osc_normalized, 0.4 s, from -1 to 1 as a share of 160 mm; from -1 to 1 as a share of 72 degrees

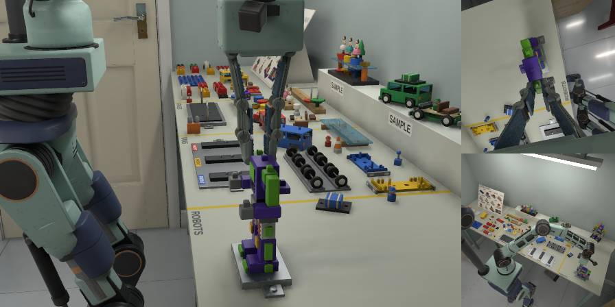R 350 -512 152, 0 -1 -100, -100 2 0, 15. Base. Camera 229 -1120 349, 13 94 -32, 99 -14 -1

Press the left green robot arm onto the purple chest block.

[-0.005, 0.001, 0.026, 0.000, -0.003, 0.000, 0.56, 0.000, 0.000, 0.000]
